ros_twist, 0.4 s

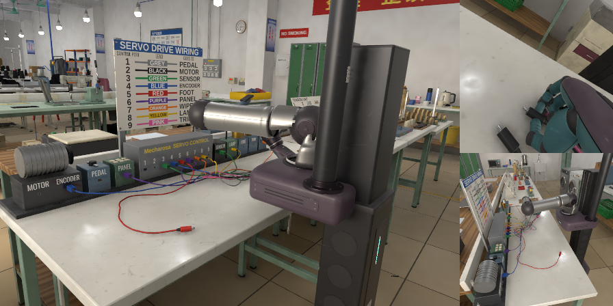R 282 -312 -5, 0 -17 -99, -100 2 0, 2, tips 17 34 106, 18 57 108, 6 44 63, -10 41 57, -22 41 52. Base. Camera -340 811 403, 63 -74 -25, -75 -66 4

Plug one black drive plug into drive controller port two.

twist: {linear: {x: 0.006, y: 0.013, z: 0.077}, angular: {x: -0.01, y: 0.01, z: 0.06}}
gripper: {position: 0.000}
thumb: {thumb_x: 0.002, thumb_y: 0.012, thumb_z: -0.008}
index: {index_x: 0.002, index_y: -0.011, index_z: -0.008}
middle: {middle_x: 0.000, middle_y: 0.000, middle_z: 0.000}
ring: {ring_x: -0.002, ring_y: 0.002, ring_z: -0.002}
little: {little_x: -0.001, little_y: 0.003, little_z: -0.003}
cmd_vel: {linear: {x: 0.000, y: 0.000}, angular: {z: 0.000}}
